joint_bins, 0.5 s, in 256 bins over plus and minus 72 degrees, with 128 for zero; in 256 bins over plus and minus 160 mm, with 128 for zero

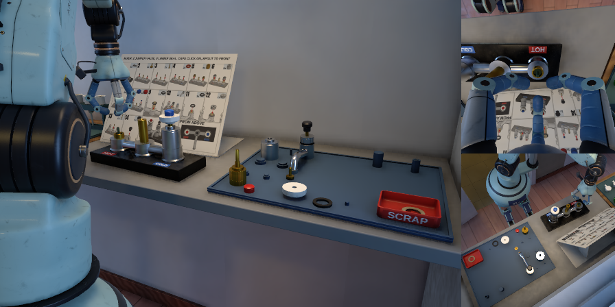R joints -38 13 100 -8 59 -17, 360 282 126, 0 0 -100, 52 86 0, 30, tips 0 -23 132, 20 12 133, -20 11 133. Torso joints 193. Base. Camera -257 -404 308, 83 46 -32, 48 -88 -2

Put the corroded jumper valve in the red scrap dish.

128 129 129 128 126 128 50 128 130 128 126 127 128 130 127 128 128 128 128 128
